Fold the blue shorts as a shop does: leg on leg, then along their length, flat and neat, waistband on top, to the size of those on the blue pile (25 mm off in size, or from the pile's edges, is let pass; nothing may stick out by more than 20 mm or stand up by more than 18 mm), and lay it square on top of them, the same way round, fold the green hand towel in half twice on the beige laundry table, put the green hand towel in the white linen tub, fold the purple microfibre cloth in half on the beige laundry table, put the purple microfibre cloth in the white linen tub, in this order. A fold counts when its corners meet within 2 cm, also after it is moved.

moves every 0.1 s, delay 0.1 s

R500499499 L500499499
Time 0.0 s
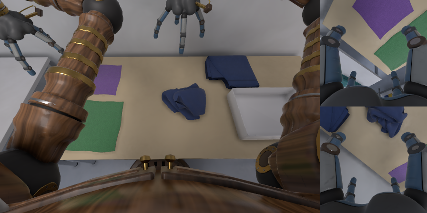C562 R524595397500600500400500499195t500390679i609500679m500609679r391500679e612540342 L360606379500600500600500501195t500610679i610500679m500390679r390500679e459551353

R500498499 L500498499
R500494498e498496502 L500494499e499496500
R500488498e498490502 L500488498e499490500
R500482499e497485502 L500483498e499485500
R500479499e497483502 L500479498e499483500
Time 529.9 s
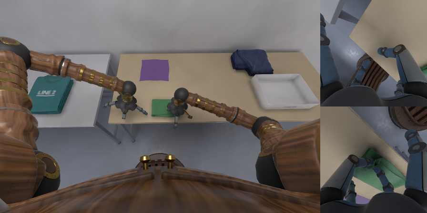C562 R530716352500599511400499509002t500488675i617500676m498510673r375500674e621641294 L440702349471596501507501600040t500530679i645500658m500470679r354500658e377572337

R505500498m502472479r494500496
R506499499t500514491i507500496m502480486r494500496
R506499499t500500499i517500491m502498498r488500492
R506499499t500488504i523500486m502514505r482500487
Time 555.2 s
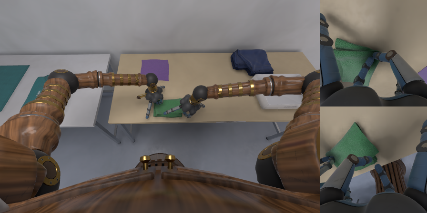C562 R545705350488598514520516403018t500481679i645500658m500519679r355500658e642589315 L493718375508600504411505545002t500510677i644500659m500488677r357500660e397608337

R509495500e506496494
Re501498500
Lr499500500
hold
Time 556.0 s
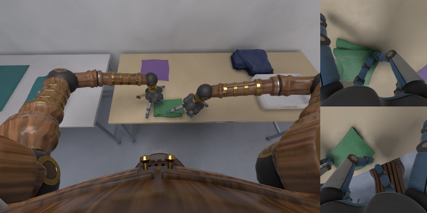C562 R549703350489598514518516403018t500481679i646500658m500519679r354500658e645586312 L493716375508600503411505546005t500511678i644500659m500487678r356500660e397607337

R504499492499507498500m500502500 L498483498500504500500e496491503
R504499492499507498500m500501500 L499486497500505499500t500504500m500496500e496492502
R504499491498508498500t500499500m500501500 L499490497500505499500t500503500r499500499
R505499490498509497500m500501500 L499494496500506500500
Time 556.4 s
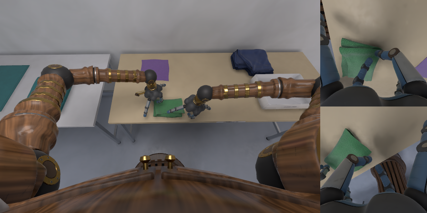C562 R551703347492599513508514401021t500480679i646500658m500520679r354500658e646588310 L492710374508600503415506552017t500518678i645500658m500482678r355500658e395603339

R505499489498510497500t500499500m500502500 L499496496500508500500t500503500m500497500
R505499489498510497500 L500497496500508500500
R505499489498510497500t500498500 L500497495500508500500t500503500m500497500
R505499488498511497500m500501500 L500497494500509500500
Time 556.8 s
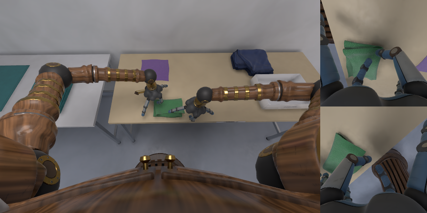C562 R554703343498599511493511401023t500479679i646500658m500522679r354500658e647590308 L492708373509600502421506561023t500521678i646500657m500479678r354500658e394601339

R504499487498512497500m500502500 L500497494500509499500t500502500m500498500
R504499487498512497500 L500497493500509499500
R504499487497512496500t500498500m500502500 L500497492500509500500t500502500m500498500
R502499487497512496500 L501498492500510500500
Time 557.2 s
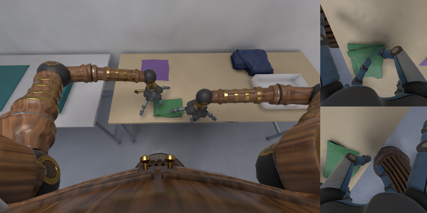C562 R556702337503600507476508403027t500477679i646500658m500524679r354500658e647594306 L493707370510600501431506572027t500524678i646500657m500477678r354500658e394599339

R501500487497512497500m500501500 L501498492500510499500t500502501m500497501
R500500486497512497500m500501500 L501498491501509499500
R500499485497512497500t500499500m500502500 L501498491501509500500t500503500m500497500e502495503
R499500484497512497500 L501499491500510500500e504494504
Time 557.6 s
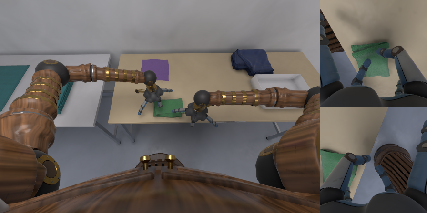C562 R557702331509600502458505409030t500475679i646500657m500525679r354500658e646598305 L494707367510599500442506581032t500526679i646500657m500474679r354500658e393598340

R499501484497512498500t500498500m500502500 L502499491500510500500
R499502483497512498500 L503500491500509500500m500499500
R500503483497512498500t500498500m500502500 L504501491500509500500t500501500m500498500
R500504484497511498500m500501500e499515491 L505503491500509500500
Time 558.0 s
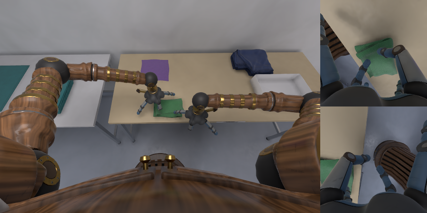C562 R557703324511599495442503419034t500473679i646500657m500527679r354500658e645603302 L495707363510600499455505589036t500528679i646500657m500472679r354500658e394596341

R499504485497511499500t500499500m500501500 L507504490500508500500t500501500
R499505486497510498500m500501500 L509505490500508500500t500501500
R499505488497509498500t500499500 L510505490500508499500t500501500m500499500
R500506491497509499500m500501500 L509505491500507499500
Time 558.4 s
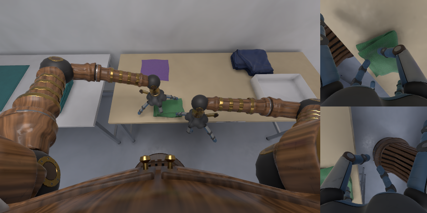C562 R557705318512599489429501429036t500472679i646500657m500528679r354500658e645609298 L498709359510600498467505594039t500529679i646500657m500471679r354500658e398596343

R499506493497509499500t500498500m500501500 L509505491501506500500
R498506495498508499500m500501500 L509505492501506500500
R499506497498506499500 L508505493500505500500t500501500m500499500
R499508499499504499500 L506504493500504500500
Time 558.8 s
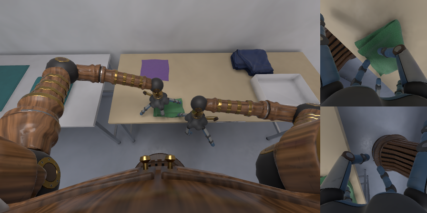C562 R557708315512598483421499439039t500470679i646500657m500529679r354500658e644613295 L503712356510599497476505597040t500530679i646500657m500470679r354500658e402598343

R497509501 L505503494500504500500
R497506500 L502501496
R499502499500500500500 L500500498
hold
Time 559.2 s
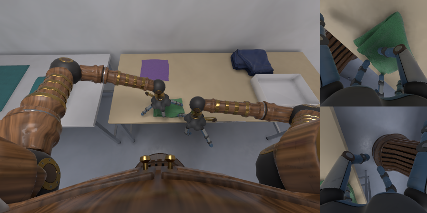C562 R557712315512598482419499441039t500470679i646500657m500529679r354500658e643616295 L505713354509600497481505598042t500531679i646500657m500469679r354500658e404599344

R499499499
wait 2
R499501500 L499501499
R499502500 L499502500
R499504500 L499503500
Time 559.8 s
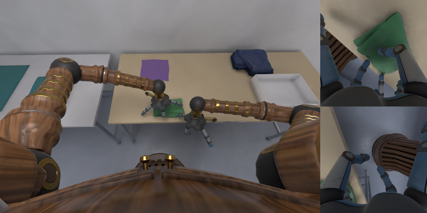C562 R557712316512598482419499441039t500470679i646500657m500529679r354500658e643616295 L505713354509599497481505598042t500531679i646500657m500469679r354500658e404599344

R499505500 L499504500
R500505500 L499505500
R500504500 L499505501e503500501
R499504500 L499504500
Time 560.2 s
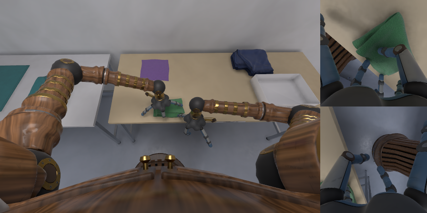C562 R557714316512598482419499441039t500470679i646500657m500529679r354500658e642616295 L505715355509600497481505598042t500531679i646500657m500469679r354500658e405600344

R499503500 L500502500t500498500m500502500
L499501501t500498499i500500501m500504498r501500501
R499500499 L499500502t500493497i497500503m500512495r506500505
L499500502t500488494i492500506m500519491r508500506
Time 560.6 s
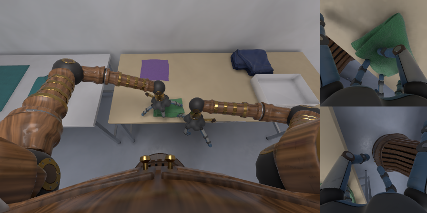C562 R557716316512598482419499441039t500470679i646500657m500529679r354500657e642617295 L505717355509600497481505598038t500528678i646500657m500471678r354500658e406600344

L498500502t500489495i492500506r508500506
L498499503i492500506r508500506
L499499503t500497499i492500506m500504498r508500505
L499499502t500498500i492500505m500503500r508500505
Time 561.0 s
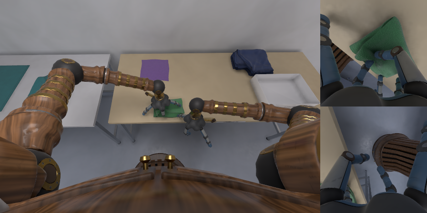C562 R557716316512598483419499441039t500470679i646500657m500529679r354500657e642617295 L504717357509599497481505598008t500516672i637500664m500489670r364500665e405600344

L498499502t500498500i492500505r508500505
L498498502t500497500i492500505m500503500r508500505
L498499502t500495499i492500505m500505499r508500504
L498499503t500494499i492500504m500506499r508500504
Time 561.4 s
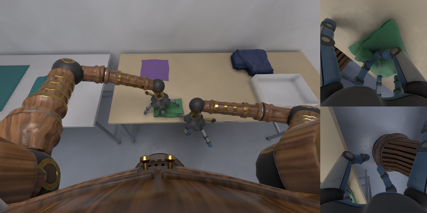C562 R557716316512598483419499441039t500470679i646500657m500529679r354500657e642617295 L504716358509599497481505598005t500515673i627500671m500491670r374500671e405600344

L499499503t500494498i492500504m501506498r507500504
Rr500501500 L499499502t500493497i493500503m501507496
L498499502m500508496r504500502
hold
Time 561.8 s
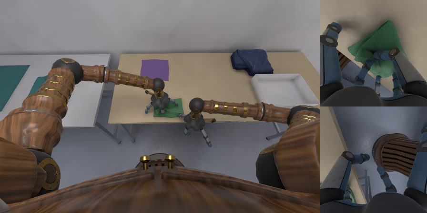C562 R557716316512598483419499441039t500470679i646500657m500529679r354500657e642617295 L504716360509599497481505598003t500513675i618500676m500491672r382500676e406600344

hold
Lt500493497
Lm500509495
Rr500499500 Lt500493496
Lt500493496m500510494
hold
L499497498
Rr501500501 L498495496
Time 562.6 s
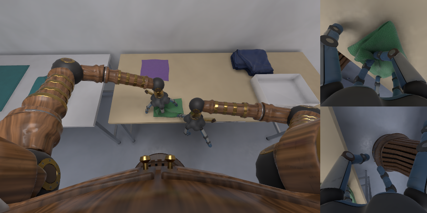C562 R557716316512598482419499441039t500470679i646500657m500529679r354500657e642617295 L504716360509599497481505598003t500513675i616500676m500490674r385500677e405599344

L496495494
Rr502500502 L495496492
L493497491
Rr503500502 L492499491
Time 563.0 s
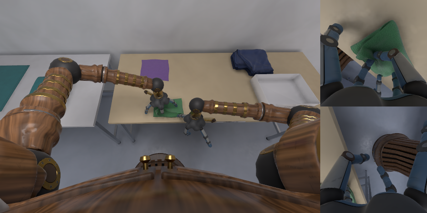C562 R557716316512598482419499441039t500470679i646500657m500529679r354500657e642617295 L502714358509599497481505598003t500513675i616500676m499490674r385500677e403599344

Rr503500502 L492500490
Rr502500502 L493500491
Rr502500502 L494500493
Rr503500503 L496501494
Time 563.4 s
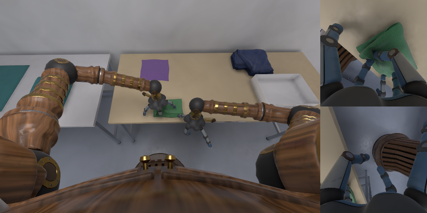C562 R557716316512598483419499441039t500470679i646500657m500529679r356500658e642617295 L499715355510599497481505598003t500513675i616500676m499490674r385500677e400599343

hold
L499500498
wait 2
L497499498
L496499498
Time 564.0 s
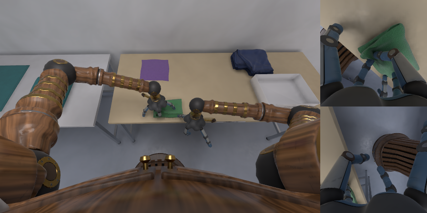C562 R557716316511598483419499441039t500470679i646500657m500529679r356500659e642617295 L498715353509599497481505598003t500513675i616500676m499490674r385500677e399599342

Rr502500501 L495499498
Rr501500501 L494499498
L494500498
L495501498
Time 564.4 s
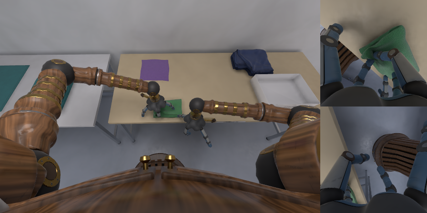C562 R557716316511598483419499441039t500470679i646500657m500529679r356500659e642617295 L497715353509599497481505598003t500513675i616500676m499490674r385500677e397599341

L496500498
hold
Rr501500500
Rr500500499
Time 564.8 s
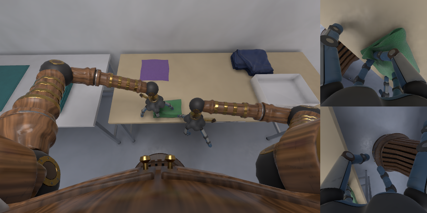C562 R557716316512598483419499441039t500470679i646500657m500529679r356500660e642617295 L495715352510599497481505598003t500513675i616500676m499490674r385500677e396599341

Rr499500499 Lt500490494i501500500m501514491r498500499
L500501499t500481487i502500500m501526481r497500499
Rr501500501 L500502498t500479485i501500500m500529477r499500500
Rr502500502 L500501497t500479485i499500500e502499501
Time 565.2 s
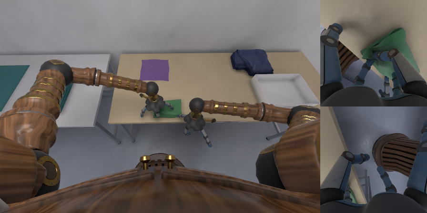C562 R557716316512598483419499441039t500470679i646500657m500529679r355500658e642617295 L495715352509599497481505598002t500512675i617500676m500491673r383500676e396599341

L500500495i499500500m500528478e502497502
Rr502500502 L500499494t500485491i507500496m500520486r493500496e501499501
L500499494t500499499i517500491m500502498r483500490
L500498493t500512504i523500486m500486505r478500486
